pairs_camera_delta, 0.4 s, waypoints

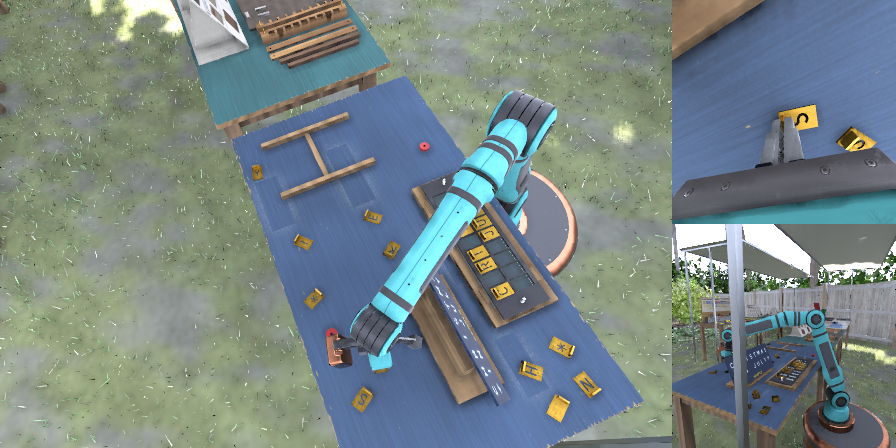R 103 320 1015, 10 48 87, 16 86 -49, 3. Base. Camera 1918, -10 -48 -87

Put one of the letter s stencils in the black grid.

position x=-3 y=-16 z=-29 rotation rx=-0.1 ry=+0.0 rz=+0.0 grip=-3 | base forward=+0 left=+0 turn_left=+0.0
